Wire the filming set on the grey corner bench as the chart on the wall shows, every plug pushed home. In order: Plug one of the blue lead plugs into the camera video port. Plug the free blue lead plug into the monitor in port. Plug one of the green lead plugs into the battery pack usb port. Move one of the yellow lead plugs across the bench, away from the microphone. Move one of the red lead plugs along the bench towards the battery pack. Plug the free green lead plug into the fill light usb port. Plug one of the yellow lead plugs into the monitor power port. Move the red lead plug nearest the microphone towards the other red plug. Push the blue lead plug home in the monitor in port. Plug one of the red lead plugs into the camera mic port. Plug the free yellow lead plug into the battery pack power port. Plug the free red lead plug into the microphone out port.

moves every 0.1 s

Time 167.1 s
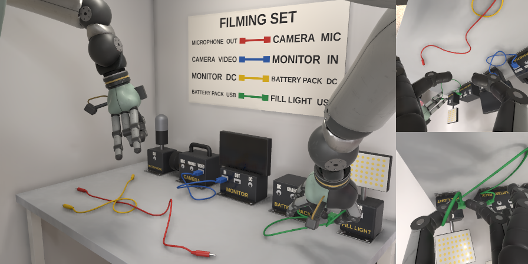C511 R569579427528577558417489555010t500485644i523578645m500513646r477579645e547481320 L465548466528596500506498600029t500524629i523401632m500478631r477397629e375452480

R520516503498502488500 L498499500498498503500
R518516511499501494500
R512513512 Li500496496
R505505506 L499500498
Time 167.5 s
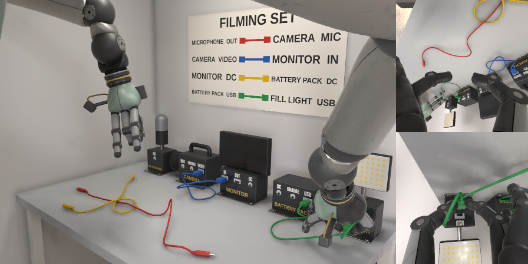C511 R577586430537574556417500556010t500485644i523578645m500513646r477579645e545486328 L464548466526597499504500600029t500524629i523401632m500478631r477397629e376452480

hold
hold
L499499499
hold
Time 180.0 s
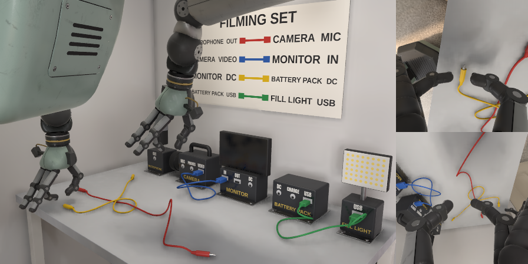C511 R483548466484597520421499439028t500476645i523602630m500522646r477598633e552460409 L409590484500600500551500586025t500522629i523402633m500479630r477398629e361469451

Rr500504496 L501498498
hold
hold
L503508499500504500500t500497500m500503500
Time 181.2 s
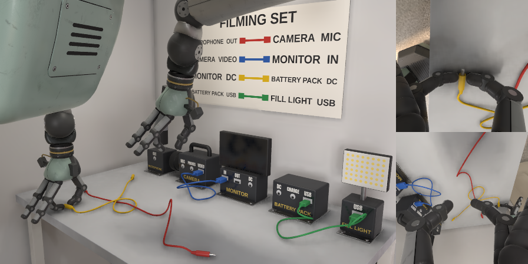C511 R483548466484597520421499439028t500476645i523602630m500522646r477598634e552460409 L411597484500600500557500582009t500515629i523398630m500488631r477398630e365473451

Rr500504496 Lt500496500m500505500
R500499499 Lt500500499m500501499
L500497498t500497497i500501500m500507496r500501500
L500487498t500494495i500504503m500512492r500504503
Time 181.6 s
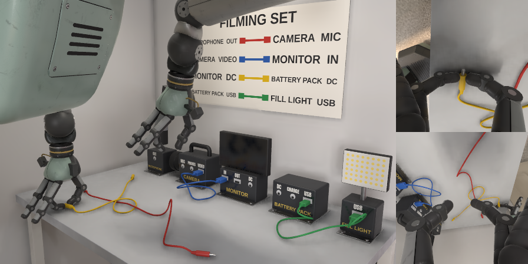C511 R483548466484597520421499439028t500476645i523602630m500522646r477597634e552460409 L411596483500600500557500582006t500514629i523400632m500490630r477401632e365473451

L501475499499500500500t500491494i500507505m500515490r500506505
Rr500504497 L505466498498501500500i500506505m500513492r500506504
L509458497498502500500t500491495i500504503m500514492r500504503
L513451497497502500500i500502501r500503502
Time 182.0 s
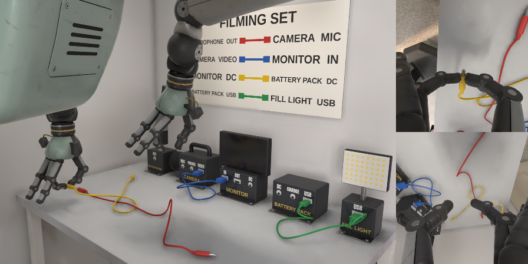C511 R483548466484597520421499439028t500476645i523602630m500522646r477599632e552460409 L414580483500600498559502581004t500513628i523409639m500491629r477411640e362465451

Rr500504496 L516448497495502500500
R499499498501500499500 L521452496494502500500i500502501
R496499498503498498500r500504497 L526459496493503500500i500505503r500499499e525478503
R485498496509492493500r500503498 L534469495491505500500
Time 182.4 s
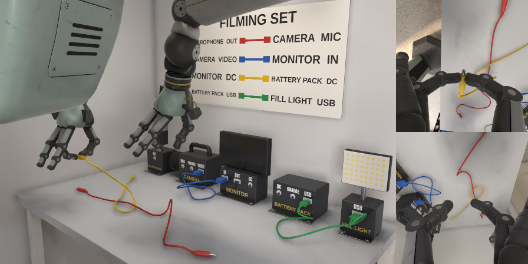C511 R482548466485596522422502438028t500476645i523602630m500522646r477600632e552460409 L422563482500599490562508578004t500513628i523412640m500491630r477413641e367454452

R474497494516487487500r500504497 L540479494489505500500
R467497492520484484500r500501499e467489521 L546489493487506500500i500503502r500497498
R466497492521484484500 L545497494488506500500
R467497492521483484500 L530499496493504500500
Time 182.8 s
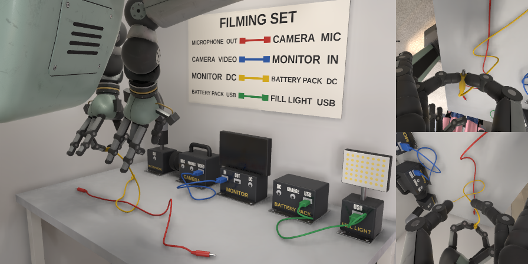C511 R470547464498589545441536427028t500476645i523602630m500522646r477602629e538456418 L442557479499596472568521570004t500513628i523416643m500491630r477415643e391454453

R468497492520484484500e446488521 L510500497i500500499
R467497491520484484500e432482520 L499499498
R467497492520484484500e427486515 Li500500499
R470499495519485485500e431497509 Li500504502
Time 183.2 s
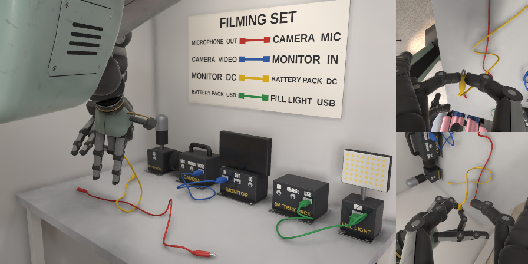C511 R454546461502569573476571434028t500476645i523602630m500522646r477602629e511450426 L444557478499596471569522569004t500513628i523417643m500491630r477415642e394455452

R474502499517486487500 L500500499i500506503
R483508510512491491500
R493514519507496496500
R499511514503498498500
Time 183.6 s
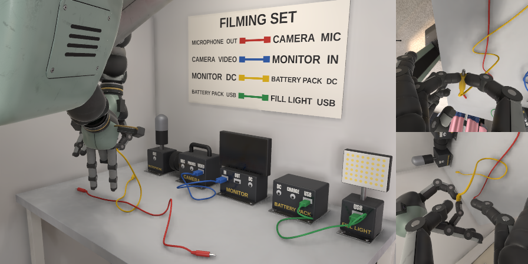C511 R448550467500556583492582444028t500476645i523602630m500522646r477602629e494454428 L444557479499596471569522569004t500513628i523422645m500491630r477415642e394455452

R501503504
R500499498
hold
hold
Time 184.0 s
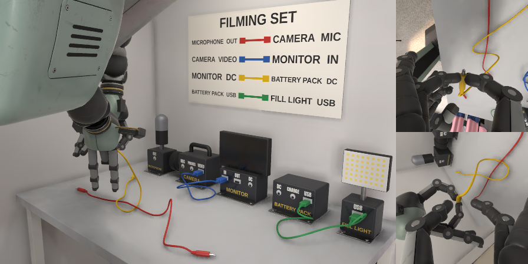C511 R447550468500556583493583444028t500476645i523602630m500522646r477602629e494455428 L444557479499596471569522569004t500513628i523422645m500491630r477414642e394455452

hold
hold
R501499497
hold
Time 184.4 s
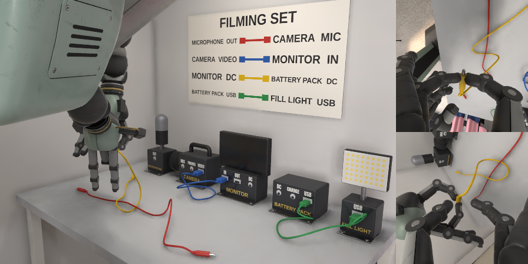C511 R448550468500556583493582444028t500476645i523602630m500522646r477602629e494455428 L444557479499596471569522569004t500513628i523422645m500491630r477414642e394455452

hold
hold
R497502507t500501500m500499500
R495504516500501499500t500504499i500498501m500494498r500498502
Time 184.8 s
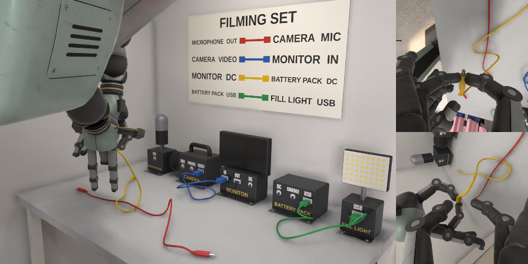C511 R447551470500556583493582444028t500476645i523602630m500522646r477602629e494455428 L444557479499596471569522569004t500513628i523422645m500491630r477414642e394455452

R497505517t500501500i500500499m500499500r500500499e507506501
R498505512499500499500t500501500i500501499m500499500e513509501
R500503506t500505499i500500501m500494499r500499501e511507501
Rt500501500i500501499m500500501r500502498
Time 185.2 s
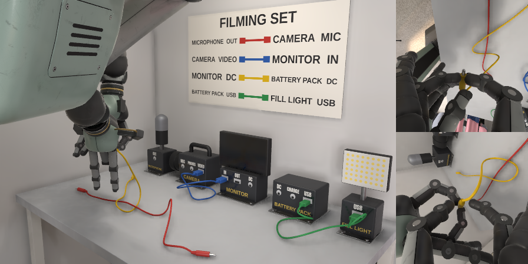C511 R446553475502557582494582443020t500479644i523602630m500517646r477599632e497458428 L444557479499596471569522569004t500513628i523422645m500491630r477414642e394455452

Rt500502500i500500501m500498500
Rt500505499i500496503m500493498r500500499
Rt500502500i500501499m500498500r500503497
Rt500503501m500497501
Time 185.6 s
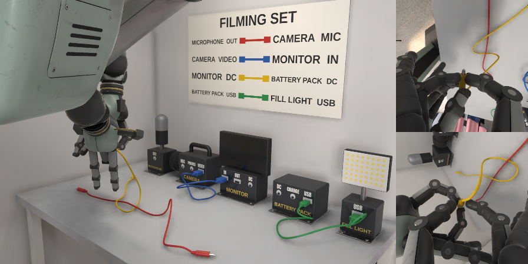C511 R446553475501557582494582443014t500482644i523600631m500514645r477597634e497458428 L444557479499596471569522569004t500513628i523422645m500491630r477414642e394455452

Rt500503501m500499502
Rm500497501
Rt500505500m500495500
Rt500505500m500494500
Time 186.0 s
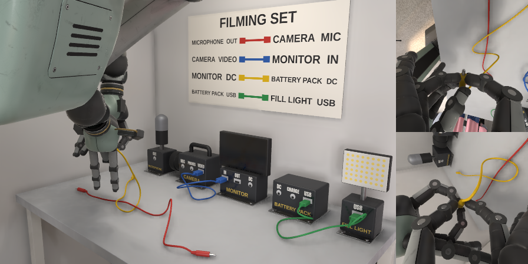C511 R446553475501557582494582443009t500485645i523602629m500512647r477599633e497458428 L444557479499596471569522569004t500513628i523422645m500491630r477414642e394455452

Rt500505500m500494500
Rt500503499i500500501m500494498
Rt500507497i500497503m500488494r500501499
Rt500511495i500494505m500482490r500497502
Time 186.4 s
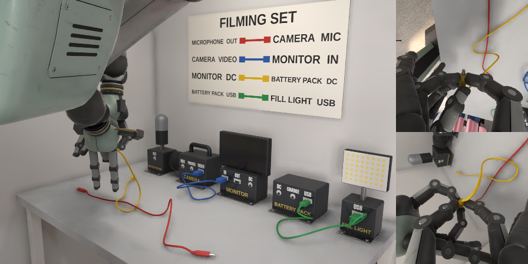C511 R446553475501557582494582443006t500486645i523602629m500510647r477599633e497458428 L444557479499596471569522569004t500513628i523422645m500491630r477414642e394455452

Rt500511495i500494505r500495504
Rt500513494i500494505m500481491r500495504
Ri500494505r500497502
Ri500493505r500498502
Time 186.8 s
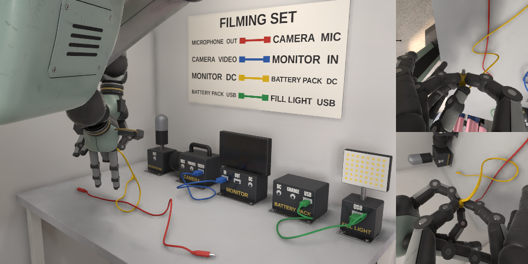C511 R446553475502557582494582443005t500487645i523594636m500510647r477591639e497458428 L444557479499596471569522569004t500513628i523422645m500491630r477414642e394455452

Rt500512495i500493505r500498501
Ri500493504r500498501
Ri500494504
hold
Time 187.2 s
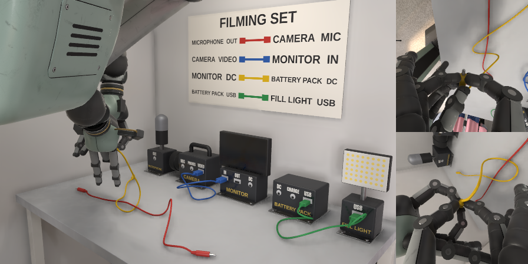C511 R446553475501557582494582443005t500487645i523586641m500510647r477585643e497458428 L444557479499596471569522569004t500513628i523422645m500491630r477414642e394455452

Ri500495502 Lt500493497m500511494r500498499
Ri500498501 Lt500498499m500504498r500499500
Lt500501500m500501500
Ri500497501 Lm500499500r500501500
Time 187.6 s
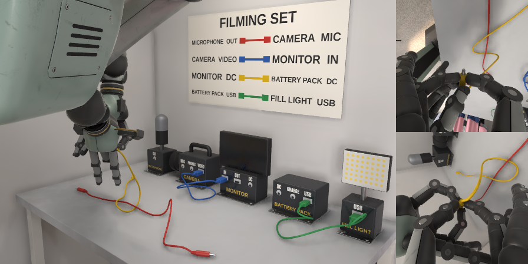C511 R446553475501557582494582443005t500487645i523584643m500510647r477584643e497458428 L444557479499596471569522569006t500514629i523422645m500490630r477414642e394455452

Ri500497501 Lt500501499
Lm500499499
Ri500497501 Lt500503499i500498499m500497499r500496498
Lt500508501i500491495m500491499r500494496
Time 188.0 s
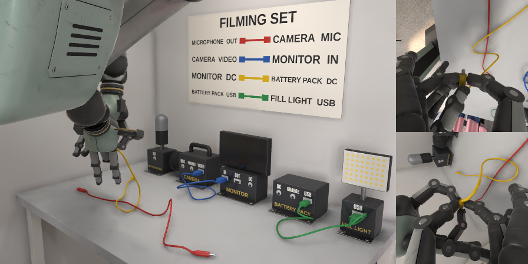C511 R446553475501557582494582443005t500487645i523580644m500510647r477584643e497458428 L444557479499596471569522569009t500516628i523422645m500489630r477418644e394455452

Lt500508501i500485491m500491500r500489493
Lt500504501i500483490m500494501r500484489
Li500485490r500487490
Li500489492r500493494
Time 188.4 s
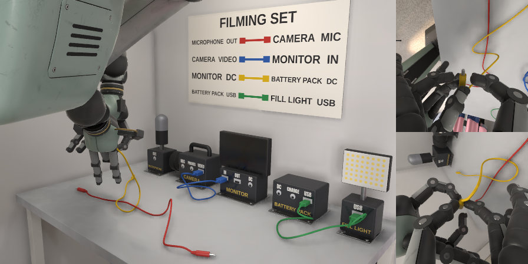C511 R446553475501557582494582443005t500487645i523578645m500510647r477584643e497458428 L444557479499596471569522569023t500522629i523405635m500481630r477406636e394455452

Lr500496497
Li500496497r500495496
L500497499i500498498r500496497
L500488501r500496497
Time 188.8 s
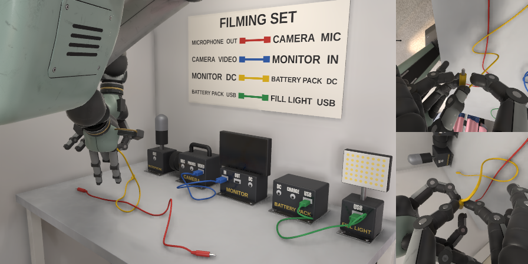C511 R446553475501557582494582443005t500487645i523578645m500510647r477584643e497458428 L444557479499596471569522569023t500522629i523398630m500481630r477403634e394455452

R503500498501501501500 L500479504500499500500r500496497
R514504498501508509500 L497476504501495500500r500496496
R527509498501515518500 L493478502502489499500r500496496e483487500
R534512498502518523500 L489488497503480498500e464490501
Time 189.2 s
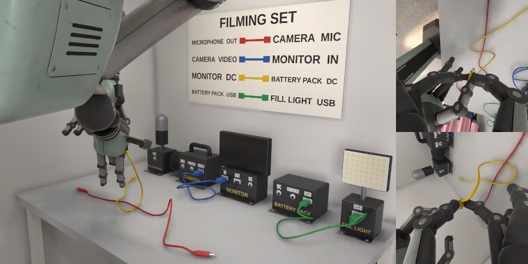C511 R454556475504556583471580447005t500487645i523578645m500510647r477584643e503462428 L442547481503596473560520577023t500521629i523398629m500481630r477399631e390449452

R536513498502519524500 L485495492504473497500e449498500
R536513497502519524500 L481500490505470497500
R534511497502519524500 L481501490506470497500
R535511497502520524500 L482501490506469497500
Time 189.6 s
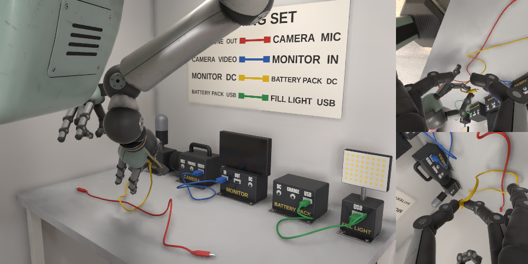C511 R469562475508556583432563464005t500487645i523578645m500510647r477584643e521469425 L434547478516598485521511597023t500521629i523398629m500481630r477398629e366450451

R536512498502520525500 L483500490505469497500
R537513498502520525500 L483501490505468497500
R536511498502519524500e524491490 L483501490505469497500
R537512498501519525500 L482501490506469497500
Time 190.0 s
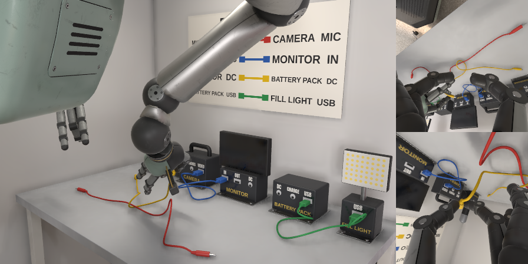C511 R486568474512557581406533491005t500487645i523578645m500510647r477584643e536470419 L426548475523597503474504596023t500521629i523398629m500481630r477398629e347455445

R536512499501519525500 L483501490505471497500
R534512498502519524500e532506481 L491500494503482498500
R537512499502520524500e539517472 L497499498
R537513499502519525500e543522465
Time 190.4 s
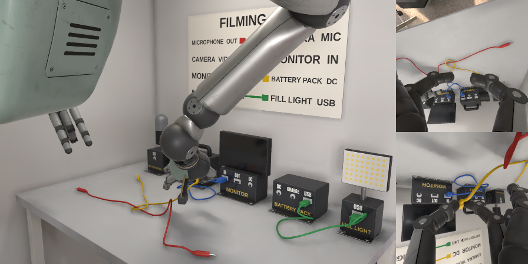C511 R501573474515560578402497521005t500487645i523578645m500510647r477584643e550472410 L422548474523597512453501589023t500521629i523398629m500481630r477398629e339457441

R536512499502518524500e539526461
R535512499502517523500e533528460 L501499498
R533512501502516520500e524521467
R530513505502513516500
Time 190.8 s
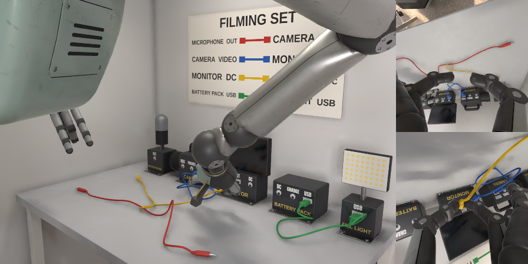C511 R516579474516563576417467544005t500487645i523578645m500510647r477584643e564483394 L423548474523597511454501589023t500521629i523398629m500481630r477398629e339457441

R524513509501509511500
R520516512500505506500
R516515514500501503500
R508508509
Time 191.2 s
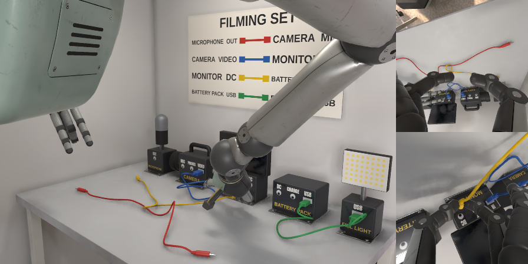C511 R525586480515564575423460549005t500487645i523578645m500510647r477584643e565486391 L423548474523597511454501589023t500521629i523398629m500481630r477398629e339457442

hold
R500499498
R500499498
hold
hold
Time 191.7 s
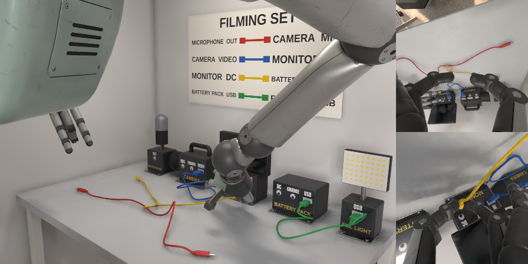C511 R525586480514564575423460549005t500487645i523578645m500510647r477584643e565487391 L423548474523597511454501589023t500521629i523398629m500481630r477398629e339457442

R499499500
R499499500
hold
hold
